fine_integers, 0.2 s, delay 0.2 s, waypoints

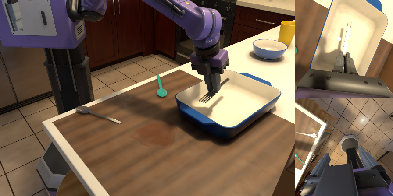R 416 80 1190, 0 0 -100, 0 -100 0, 94. L 426 715 1015, -12 28 -95, 55 82 17, 10. Camera 1085 581 1398, -83 -9 -55, -10 99 -1
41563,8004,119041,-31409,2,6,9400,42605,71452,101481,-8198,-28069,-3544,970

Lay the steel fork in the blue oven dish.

41607,7983,119036,-31411,4,8,9400,40478,72846,95458,-7324,-28247,-3442,698
